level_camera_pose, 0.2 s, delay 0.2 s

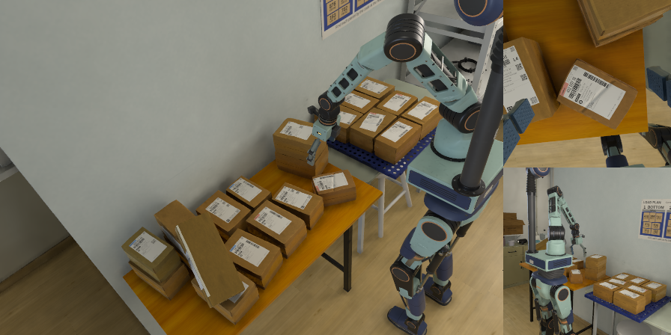R 102 1051 1148, -14 98 17, 64 -5 77, 138. Base. Camera 2027, -11 68 72, 99 16 0
R526763537486598517564495577138 B500500500

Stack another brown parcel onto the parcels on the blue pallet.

R518765513486598513561499579138
